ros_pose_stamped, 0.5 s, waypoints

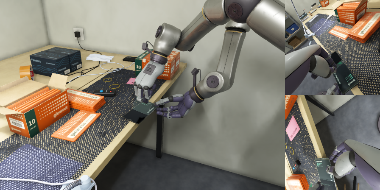R 606 80 -1, 87 46 -18, 3 -42 -91, 25, tips 19 31 137, 24 72 138, 6 71 137, -11 28 81. L 644 134 53, 9 -18 -98, -14 -98 17, 0, tips 16 -46 136, 23 -57 137, 5 -56 136, -11 -28 71. Camera 255 823 469, 45 -77 -45, -87 -50 0
right_pose: {position: {x: 0.6064, y: 0.0798, z: -0.0010}, orientation: {x: -0.724, y: 0.259, z: -0.431, w: 0.472}}
right_gripper: {position: 0.0246}
right_thumb: {thumb_x: 0.0188, thumb_y: 0.0306, thumb_z: 0.1370}
right_index: {index_x: 0.0243, index_y: 0.0721, index_z: 0.1380}
right_middle: {middle_x: 0.0055, middle_y: 0.0713, middle_z: 0.1372}
right_ring: {ring_x: -0.0108, ring_y: 0.0283, ring_z: 0.0806}
left_pose: {position: {x: 0.6439, y: 0.1336, z: 0.0535}, orientation: {x: 0.993, y: -0.068, z: 0.049, w: 0.087}}
left_gripper: {position: 0.0000}
left_thumb: {thumb_x: 0.0165, thumb_y: -0.0462, thumb_z: 0.1359}
left_index: {index_x: 0.0229, index_y: -0.0570, index_z: 0.1372}
left_middle: {middle_x: 0.0055, middle_y: -0.0558, middle_z: 0.1362}
left_ring: {ring_x: -0.0110, ring_y: -0.0281, ring_z: 0.0706}

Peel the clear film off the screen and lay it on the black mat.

right_pose: {position: {x: 0.5872, y: 0.1280, z: -0.0032}, orientation: {x: -0.612, y: 0.372, z: -0.471, w: 0.515}}
right_gripper: {position: 0.0266}
right_thumb: {thumb_x: 0.0173, thumb_y: 0.0299, thumb_z: 0.1371}
right_index: {index_x: 0.0244, index_y: 0.0733, index_z: 0.1380}
right_middle: {middle_x: 0.0055, middle_y: 0.0730, middle_z: 0.1375}
right_ring: {ring_x: -0.0109, ring_y: 0.0307, ring_z: 0.0882}
left_pose: {position: {x: 0.6436, y: 0.1329, z: 0.0535}, orientation: {x: 0.994, y: -0.039, z: 0.051, w: 0.085}}
left_thumb: {thumb_x: 0.0179, thumb_y: -0.0783, thumb_z: 0.1189}
left_index: {index_x: 0.0209, index_y: -0.0353, index_z: 0.1255}
left_middle: {middle_x: 0.0055, middle_y: -0.0418, middle_z: 0.1273}
left_ring: {ring_x: -0.0109, ring_y: -0.0279, ring_z: 0.0709}
